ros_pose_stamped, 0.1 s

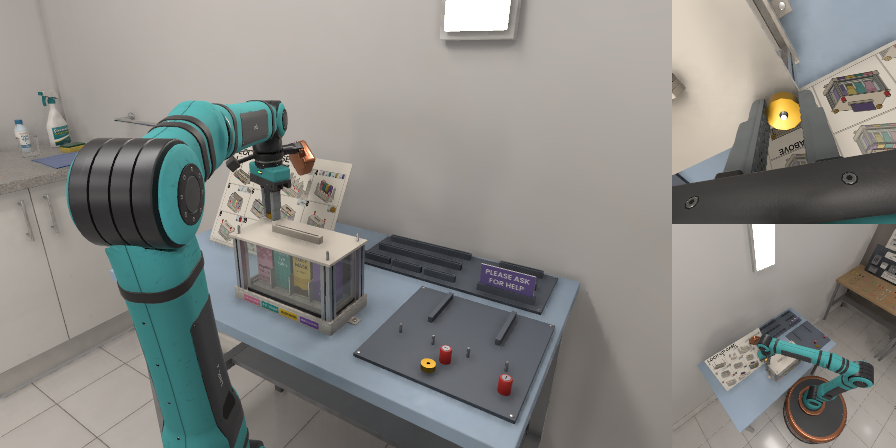R 480 129 996, 0 0 -100, 46 89 0, 24. Base. Camera -402 -427 1377, 85 37 -37, 40 -92 -1
pose: {position: {x: 0.4798, y: 0.1291, z: 0.9956}, orientation: {x: 0.239, y: 0.971, z: -0.001, w: 0.001}}
gripper: {position: 0.0243}
base: {forward: 0.0000, left: 0.0000, turn_left: 0.000}

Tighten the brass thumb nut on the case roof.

pose: {position: {x: 0.4782, y: 0.1299, z: 0.9966}, orientation: {x: 0.302, y: 0.953, z: 0.002, w: -0.002}}
gripper: {position: 0.0002}
base: {forward: 0.0001, left: 0.0002, turn_left: 0.000}
